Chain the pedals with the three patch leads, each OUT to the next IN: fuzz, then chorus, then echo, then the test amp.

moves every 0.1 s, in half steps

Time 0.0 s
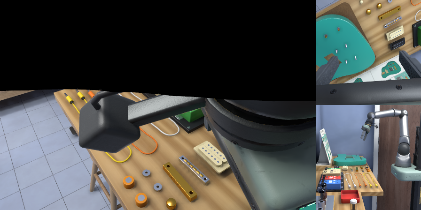C537 R517554288519593532471474592110e451493197

R500500500500500500491
R497502510501504502500
R490506525502512506489
R480512552505526513500
R473518578507544521490
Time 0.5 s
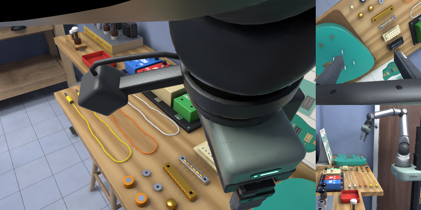C537 R515555294517593532482471594092e451490203

R468522594509558526500
R463522598511566530491
R463522594512572534500
R465522591511576536491
R468522588509580537500
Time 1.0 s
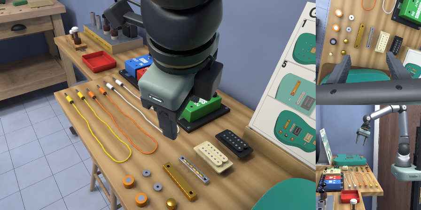C537 R505562320510594532552467579064e443480235

R467520586506582536491
R468520584505582538500
R469520581505582538490
R469522581503582539500
R469522579501582540491e464532602
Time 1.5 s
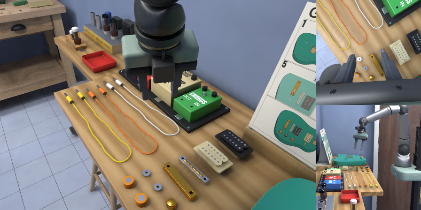C537 R496568346500595532600498506036e430483270

R469522579499584539500e467538597
R469520579499584539491e470542589
R471522578497584539500
R471522578494584538494
R471524578493582539500
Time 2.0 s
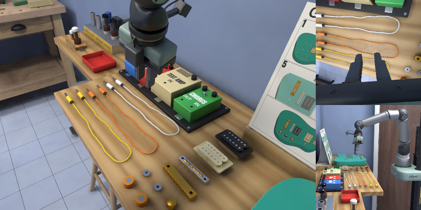C537 R488574368491594532567530432021e423495295

R469524579491582539500e489556570
R471526580490582538500e490560567
R468526584488582538500e496558561
R471528585488580538500e504558558
R470532587485578535500
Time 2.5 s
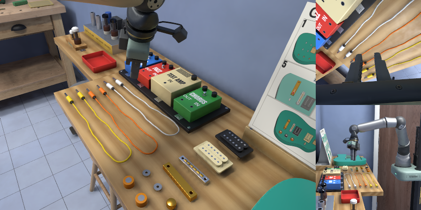C537 R479582391482593532488530405021e421512314

R466536589485576535500
R466540589484572533500
R466546591484568531500e521572548
R465552593485562529500e522578545
R464560585490546520500e522574539
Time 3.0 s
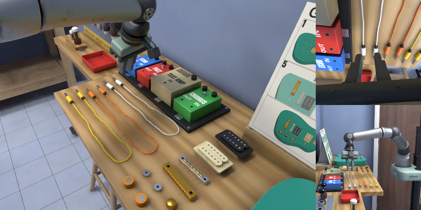C537 R471593414475592531431505428021e427531327

R467566573496524512500
R475556554499510504500
R485540531
R492520513
R498508505
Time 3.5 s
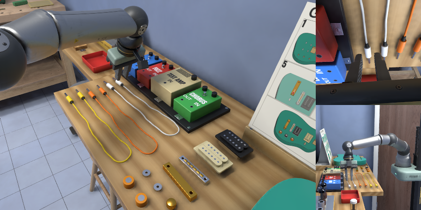C537 R465607427474591532423500436021e431544333

hold
hold
R500502500
R497510503
R494520508
R491532512
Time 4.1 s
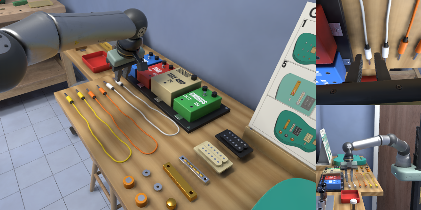C537 R464609428474591532423500436021e431545333

R490538514500498500500
R491530512
R496520506
hold
R498502501
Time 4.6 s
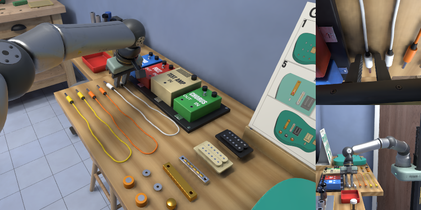C537 R462616430474591532423500436021e432550334

R498500501500500500479
hold
hold
hold
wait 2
R502478499
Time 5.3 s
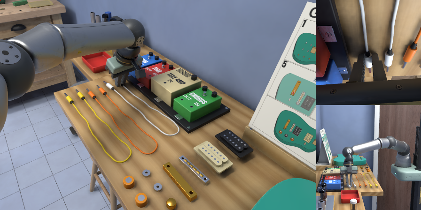C537 R462616430474591532423500436012e432550334

R506452494499498498500e496484495
R518426479494490483500
R527414463487482464500
R540416445483476451500
R550434433480470443500
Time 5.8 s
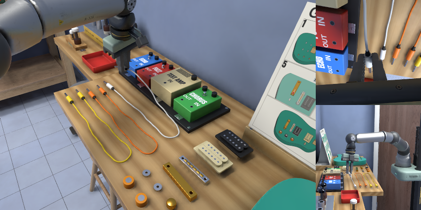C537 R468597422493597522433512426012e426541331

R557452429478468440500
R557464427478468438500e411494483
R557476427475468437500
R557482427475468435500
R560486425476468434500
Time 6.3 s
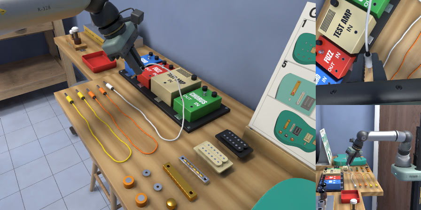C537 R485587400549587507475522406012e403539326

R558488424477466436500
R562490423478468438500e407546472
R568490423478470440500
R579492425479472442500
R588494432482474449500
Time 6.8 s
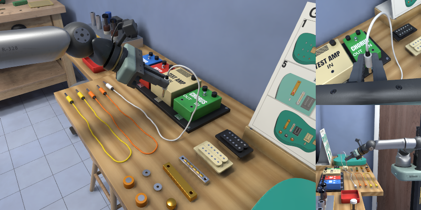C537 R504584379586550513512505401012e381548319

R591510474489484468500
R584524517495494487500
R559530528
R529526515
R509516507
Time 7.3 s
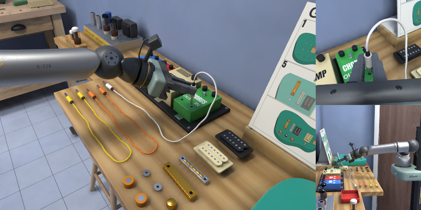C537 R520589381590541516517500401012e390554326

hold
hold
hold
hold
R501504502
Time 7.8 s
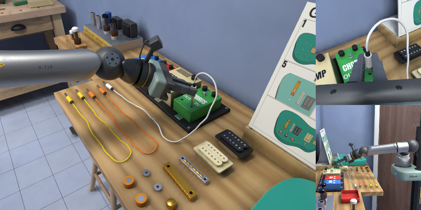C537 R521590381590542516517500402012e391554326

R501510502499500498500
R500518500
R498524501
R500528500
R500532500
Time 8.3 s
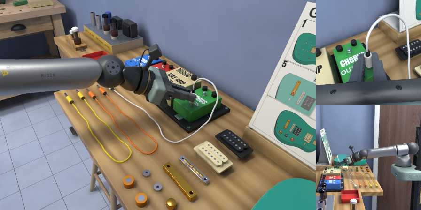C537 R520595381590541516517500402012e390558327

R500534500
R500536500
R500536500
R500530500
hold
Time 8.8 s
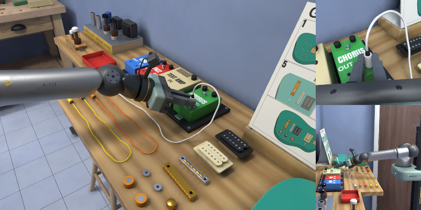C537 R521599381591538516518500402013e390564328

R500530500
hold
hold
R500518500
R500510500
R500504500498500507500
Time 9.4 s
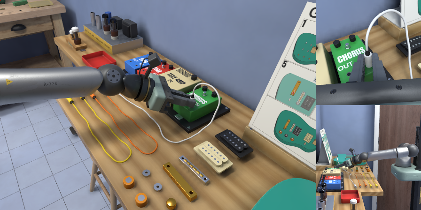C537 R521600381590539516517500402012e390563328

R498498501
hold
hold
R497498499500500500510
R496498499500500500509
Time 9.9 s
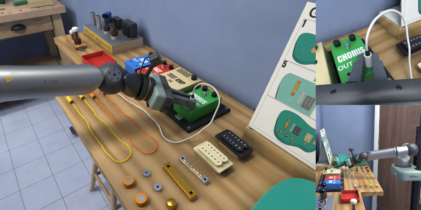C537 R521600381590541516518500402023e390561328

hold
hold
hold
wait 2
R485488499
R464474500501500502500
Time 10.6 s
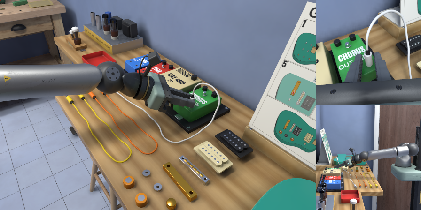C537 R520599381590541516517500402021e389560327

R439458509505506513500
R426448520509514526500e480460480
R424448531514522540500e504446488
R429456540516526550500
R434464543518530555500
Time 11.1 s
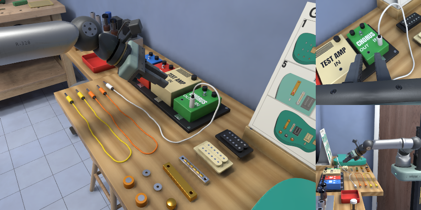C537 R500586388577564509501513401021e387547323

R435472544520530557500
R438484547521530558500
R438496547520530561500
R438510546520532561500
R438520546522532560500e566484513
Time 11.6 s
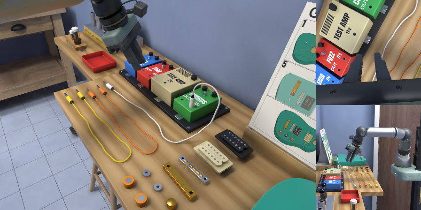C537 R482582401534594508462521410021e407533325

R438532546522530560500
R440542545522530560500
R442552546521530558500
R443560548520528555500
R446568545516524545500e520522514
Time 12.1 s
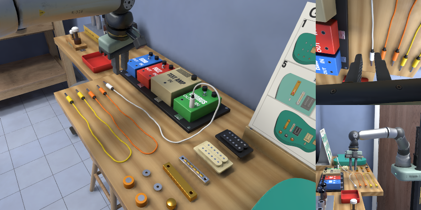C537 R465594413485596524430507429021e419533327

R453570540511516532500
R468558529506508517500
R486536515
R494518506
hold
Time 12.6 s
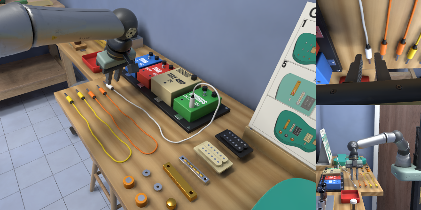C537 R458607420473591530424500435021e421538330

hold
hold
R498510505
R493522509
R490534512500502500500
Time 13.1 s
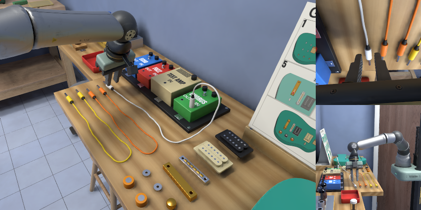C537 R457609421473591530424500435021e421540331

R488538515
R490530512
R494520506
hold
hold
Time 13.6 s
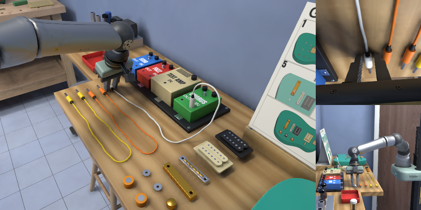C537 R455616423474591531424500435021e421544332

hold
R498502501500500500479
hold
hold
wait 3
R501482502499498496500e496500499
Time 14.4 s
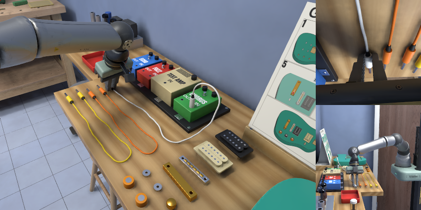C537 R455616423474591531424500435013e421544332

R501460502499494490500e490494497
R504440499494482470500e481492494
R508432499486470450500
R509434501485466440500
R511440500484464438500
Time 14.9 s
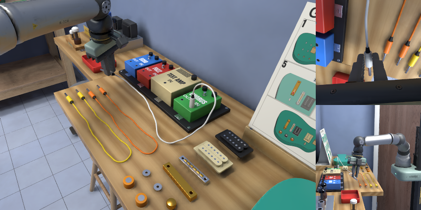C537 R456601424501598520441517421014e415543331

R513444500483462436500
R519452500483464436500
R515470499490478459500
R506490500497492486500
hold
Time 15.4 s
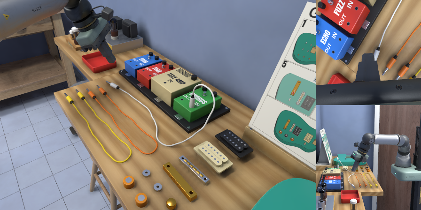C537 R460590423538591514473526407000e408546330

hold
R507510495504504511510
R514520491509510526518
R519534489514520552500
R519544489517528572503
